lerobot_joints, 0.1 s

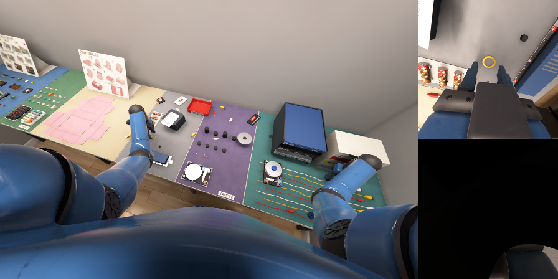R joints 51 33 57 0 -90 -27, 423 -642 32, 0 -1 -100, -41 -91 1, 28. L joints 28 33 59 0 -92 -120, 564 470 39, 0 0 -100, -100 5 0, 46. Torso joints 730. Base. Camera 98 10 821, 52 7 -85, 14 -99 0
{"right_j1.pos": 51.1, "right_j2.pos": 33.0, "right_j3.pos": 57.3, "right_j4.pos": -0.3, "right_j5.pos": -90.1, "right_j6.pos": -27.1, "right_grip.pos": 30, "left_j1.pos": 27.7, "left_j2.pos": 33.0, "left_j3.pos": 58.7, "left_j4.pos": -0.1, "left_j5.pos": -91.6, "left_j6.pos": -120.4, "left_grip.pos": 48, "t1.pos": 730.0, "forward.pos": 0.0, "left.pos": 0.0, "turn_left.pos": 0.0}

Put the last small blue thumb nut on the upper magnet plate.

{"right_j1.pos": 51.3, "right_j2.pos": 33.6, "right_j3.pos": 55.6, "right_j4.pos": 0.0, "right_j5.pos": -89.3, "right_j6.pos": -27.8, "right_grip.pos": 30, "left_j1.pos": 27.7, "left_j2.pos": 32.9, "left_j3.pos": 58.8, "left_j4.pos": -0.1, "left_j5.pos": -91.6, "left_j6.pos": -120.4, "left_grip.pos": 48, "t1.pos": 730.0, "forward.pos": 0.0, "left.pos": 0.0, "turn_left.pos": 0.0}
